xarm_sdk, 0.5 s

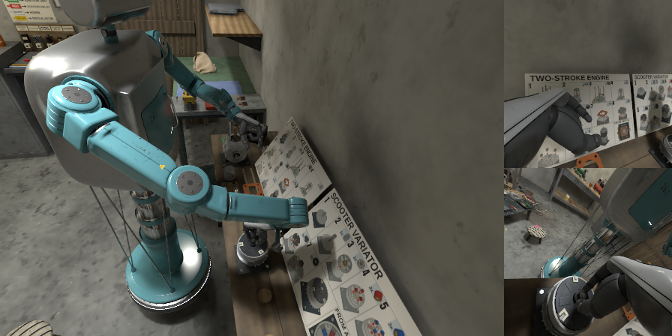R 461 -257 117, 0 0 -100, -86 50 0, 7, tips 15 31 125, 16 62 126, 6 43 74. L 432 90 231, 19 -72 -67, -97 -25 0, 15, tips 15 -26 124, 15 -69 125, 6 -44 74. Base. Camera 445 -732 836, -1 75 -66, 100 6 6
right.set_servo_cartesian([461.2, -256.5, 117.2, 179.7, 0.0, -120.3])
right.set_gripper_position(63)
right.move_thumb(15.1, 30.5, 124.6)
right.move_index(15.7, 62.2, 126.4)
right.move_middle(6.4, 43.2, 74.0)
left.set_servo_cartesian([431.7, 90.3, 231.3, -179.8, -47.7, -75.7])
left.set_gripper_position(136)
left.move_thumb(15.1, -25.8, 123.9)
left.move_index(15.0, -68.8, 125.5)
left.move_middle(6.1, -43.6, 73.8)
base.move(0.0, 0.0, 0.0)

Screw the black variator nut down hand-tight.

right.set_servo_cartesian([461.5, -256.8, 115.9, 179.9, -0.2, -163.2])
right.set_gripper_position(0)
right.move_thumb(16.9, 46.2, 119.5)
right.move_index(18.7, 44.3, 119.8)
right.move_middle(6.4, 43.3, 69.5)
left.set_servo_cartesian([431.8, 90.1, 231.3, -179.8, -47.7, -75.7])
left.set_gripper_position(135)
left.move_thumb(14.9, -25.8, 123.9)
left.move_index(14.8, -68.5, 125.4)
left.move_middle(6.0, -43.2, 73.4)
base.move(0.0, -0.2, 0.0)
